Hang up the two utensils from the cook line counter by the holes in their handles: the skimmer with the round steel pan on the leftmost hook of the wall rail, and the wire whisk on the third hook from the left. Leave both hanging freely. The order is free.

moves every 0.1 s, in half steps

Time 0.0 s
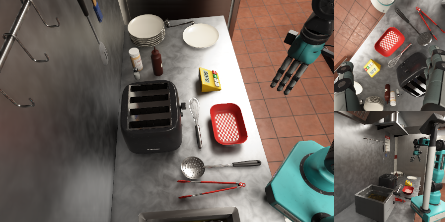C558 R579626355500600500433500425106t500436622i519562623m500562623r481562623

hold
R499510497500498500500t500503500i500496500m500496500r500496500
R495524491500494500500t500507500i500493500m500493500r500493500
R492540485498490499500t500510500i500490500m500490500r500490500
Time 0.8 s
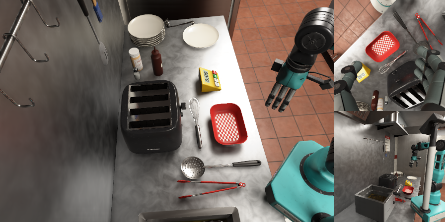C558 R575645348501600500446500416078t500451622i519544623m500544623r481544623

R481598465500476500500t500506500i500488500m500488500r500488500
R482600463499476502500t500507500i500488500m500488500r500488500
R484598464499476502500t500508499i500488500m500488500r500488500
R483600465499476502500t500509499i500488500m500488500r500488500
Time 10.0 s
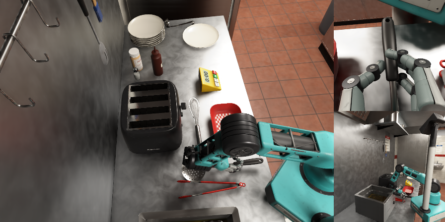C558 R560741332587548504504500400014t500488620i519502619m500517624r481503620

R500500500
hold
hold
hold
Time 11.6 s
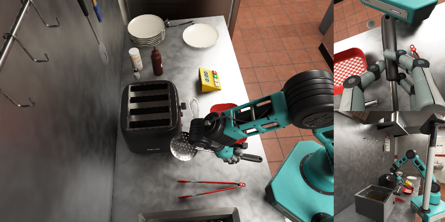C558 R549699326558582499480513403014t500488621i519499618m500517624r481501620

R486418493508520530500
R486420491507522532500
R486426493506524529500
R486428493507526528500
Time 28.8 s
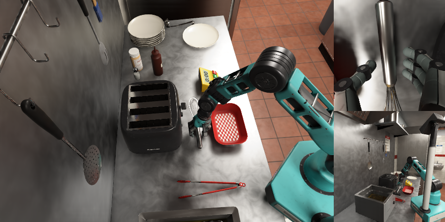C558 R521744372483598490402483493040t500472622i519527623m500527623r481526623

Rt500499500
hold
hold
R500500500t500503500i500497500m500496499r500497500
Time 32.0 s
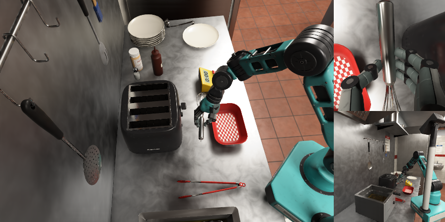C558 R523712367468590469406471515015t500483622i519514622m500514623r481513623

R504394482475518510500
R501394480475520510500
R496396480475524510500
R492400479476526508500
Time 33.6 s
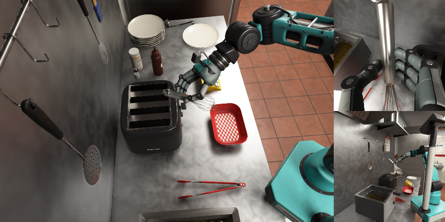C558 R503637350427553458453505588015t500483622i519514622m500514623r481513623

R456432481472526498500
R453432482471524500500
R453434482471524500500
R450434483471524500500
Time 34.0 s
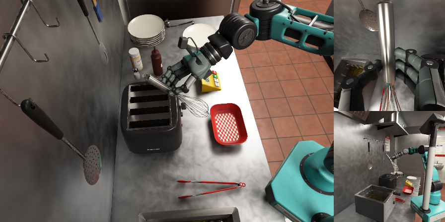C558 R493623346420545461469525592015t500483622i519514622m500514623r481513623

R451434481471524500500
R450434483469524501500
R450434483471524501500
R449434482471524501500
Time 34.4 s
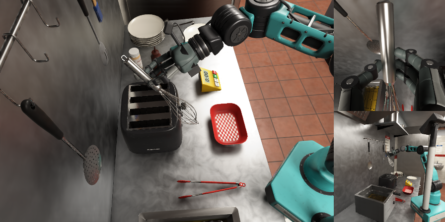C558 R482609342413537466484544588015t500483622i519514622m500514623r481513623

R450434480471524501500
R450436483470524503500
R450438483470524503500
R452440484470522503500i500495498
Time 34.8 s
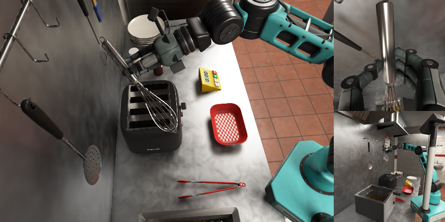C558 R473597339408530473496560580015t500483622i519514622m500514623r481513623

R452442484469522505500
R455444483469522505500
R456446481468520507500
R457450484470518508500
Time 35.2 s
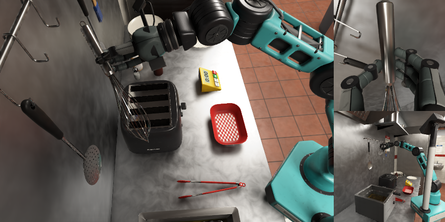C558 R462583335404520482505579561015t500484622i519514622m500514623r481513623

R463456485472516509500
R468464487474516508500
R477470489480512506500
R480476491482508505500
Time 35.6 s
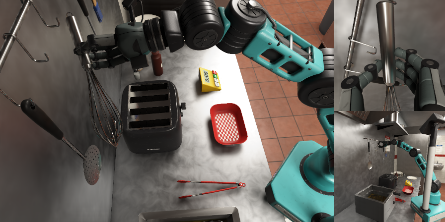C558 R456576333402514489507588547015t500484622i519514622m500514623r481513623

R487482494487506505500
R490488493491504505500
R495492497495504502500
hold
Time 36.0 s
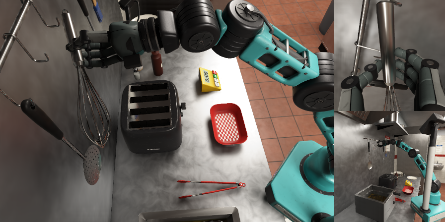C558 R454573332401510491506591540015t500484622i519514622m500514623r481513623

R502498501500500500500
R500500500
R500500500
hold
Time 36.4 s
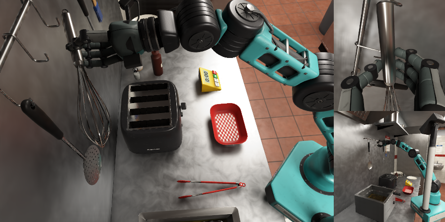C558 R454573332401510491506591540015t500484622i519514622m500514623r481513623

R497502501
R494502499
R487504498
R486502498
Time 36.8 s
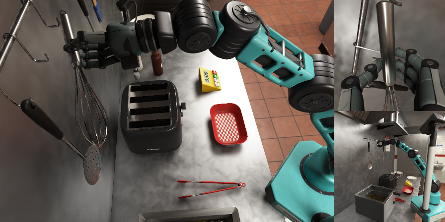C558 R452574332401510491506591540015t500484622i519514622m500514623r481513623

R486502498
R487502498
R490502497
R492502498
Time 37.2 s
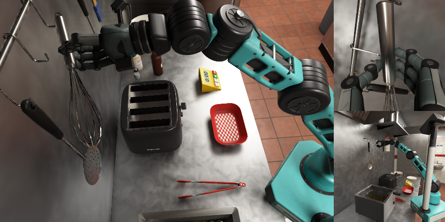C558 R450574331401510491506591540015t500484622i519514622m500514623r481513623

hold
hold
hold
hold
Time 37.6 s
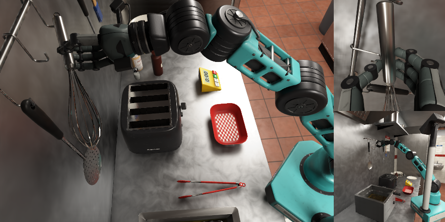C558 R450574331401510491506591540015t500484622i519514622m500514623r481513623

R497504501
R496506500
R494508499
R494508499
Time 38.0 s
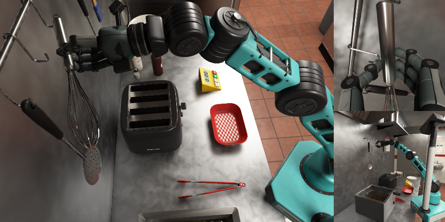C558 R449575331401510491506591540015t500484622i519514622m500514623r481513623

R497510501
R502508501
R503504499496500498500
R501502498493500497500
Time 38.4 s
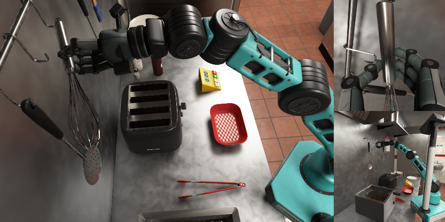C558 R448577331401511491507592539015t500484622i519514622m500514623r481513623

R499502497489498504500
R499500497488496512500
R499502497487494518500
R500506500487492523500
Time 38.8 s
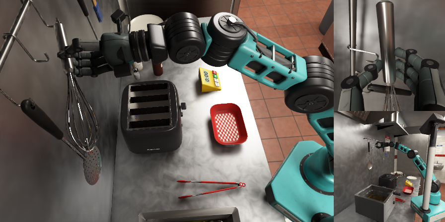C558 R448577331401503488499595532015t500484622i519514622m500514623r481513623

R501508503491488524500
R502512505497486525500
R504514506504484524500
R505514507507482523500
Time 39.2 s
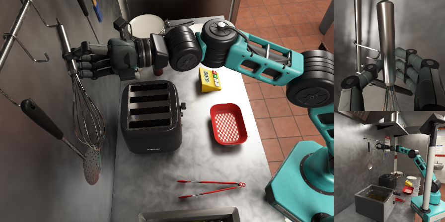C558 R449580332404483477477593529015t500484622i519514622m500514623r481513623

R503514508508482524500
R500516509508482524500
R500514509508482524500
R500514509508482524500
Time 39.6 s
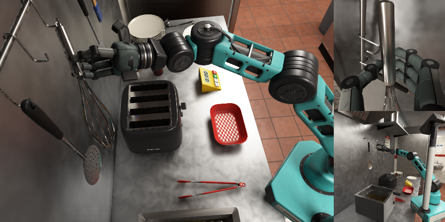C558 R449582333412469463458585530015t500484622i519514622m500514623r481513623

R496516509508486524500
R492518507510490525500
R486518507509496527500
R482516505509500527500
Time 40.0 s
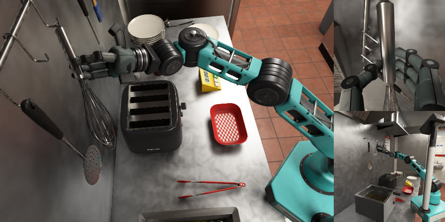C558 R447586334421457456441574533015t500484622i519514622m500514623r481513623

R481514502513504524500
R481516507516510521500
R483514507520514514500
R487512509523516509500
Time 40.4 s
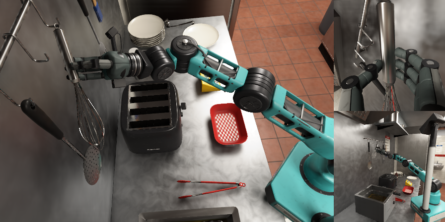C558 R444588336424453456435562545015t500484622i519514622m500514623r481513623

R489510510524518505500
R488512512523518502500
R488512512523518502500
R487512514523518502500
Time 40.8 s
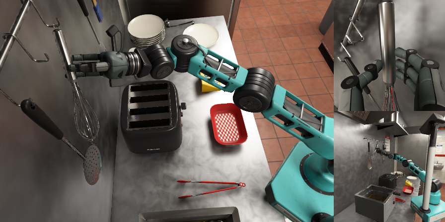C558 R441591338419459459442549565015t500484622i519514622m500514623r481513623

R489508513522518504500
R489508513522516504500
R492506512521514503500
R492506512517514501500
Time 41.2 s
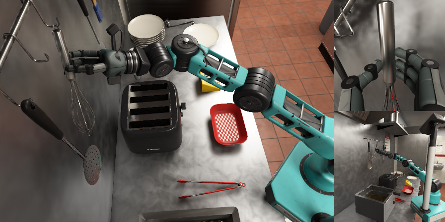C558 R439593341415463462449537578015t500484622i519514622m500514623r481513623

R495504506513510502500
R496504505508506502500
R498502504504504500500
hold
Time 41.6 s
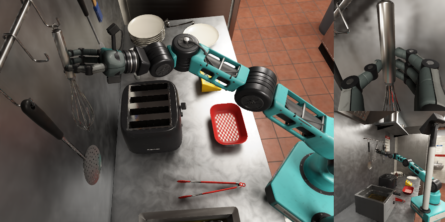C558 R439593342414464464452532582015t500484622i519514622m500514623r481513623

hold
hold
R500502500t500507497i500497499m500496498r500497499
R500504500t500501500i500500501m500499500r500499500
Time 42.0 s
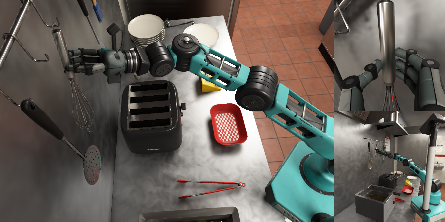C558 R439593342414464464453532582016t500483622i519515622m500514623r481513623

Rt500499500i500501500m500501500r500501500
hold
R499502502t500499500i500501500m500501500r500501500
R497502505t500499500i500502500m500501500r500501500
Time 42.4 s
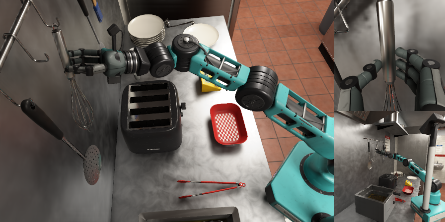C558 R439594343414464464453532582019t500482622i519516623m500516623r481515623

R497504510t500495500i500505500m500505500r500505500
R499504511t500491499i500509500m500509499r500511499
R499502511t500489499i500512500m500511499r500513499
R497504510t500488500i500513501m500512500r500513500
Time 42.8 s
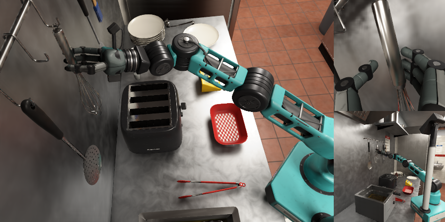C558 R438595344414464464453532582033t500475622i519523623m500523623r481523623

R497506510t500490500i500511500m500511500r500510500
R500502509i500506500
hold
hold
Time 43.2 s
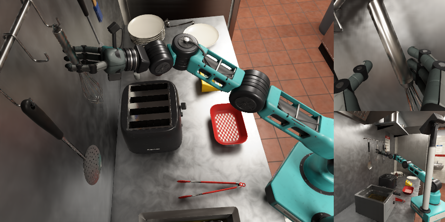C558 R438595346414465464453532582052t500466622i519533623m500533623r481533623

hold
hold
R510500507
R523500513
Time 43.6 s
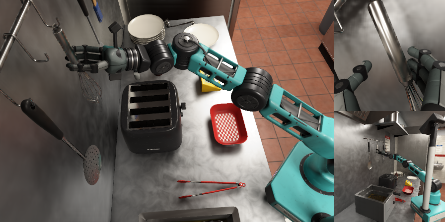C558 R439596347414464464453532582053t500466622i519533623m500533623r481533623

R538500518
R549504519
R563506521
R573512519
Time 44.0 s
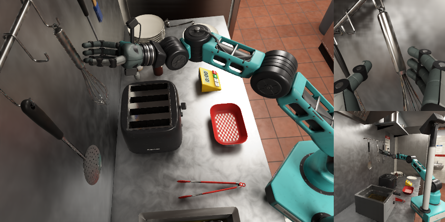C558 R451596351414464464453532582053t500465622i519533623m500533623r481533623

R575518516
R570520511
R559518511
R549516508
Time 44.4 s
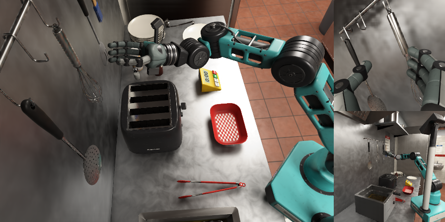C558 R463600353414464464453532582053t500465622i519533623m500533623r481533623

R536512504
R523508502
R511504501
hold
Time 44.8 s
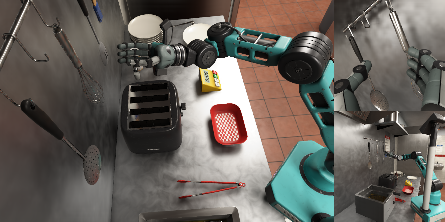C558 R469602354414465464453532582053t500465622i519533623m500533623r481533623

hold
hold
hold
hold
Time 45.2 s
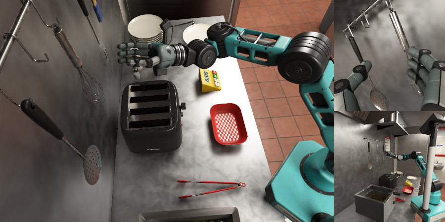C558 R469602354414465464453532582053t500465622i519533623m500533623r481533623

hold
hold
hold
hold
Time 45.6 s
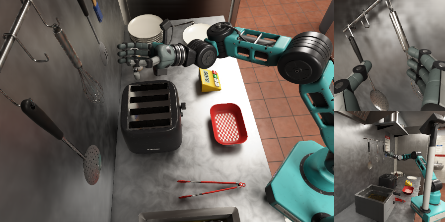C558 R469602354414465464453532582053t500465622i519533623m500533623r481533623

hold
hold
hold
hold
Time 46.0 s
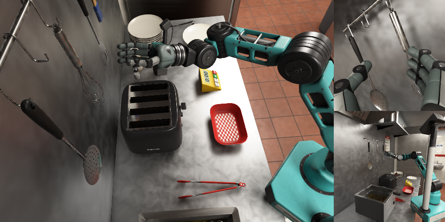C558 R469602354414465464453532582053t500465622i519533623m500533623r481533623

hold
hold
hold
hold
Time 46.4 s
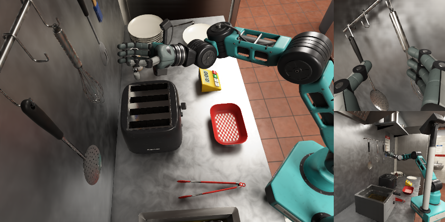C558 R469602354414465464453532582053t500465622i519533623m500533623r481533623

done
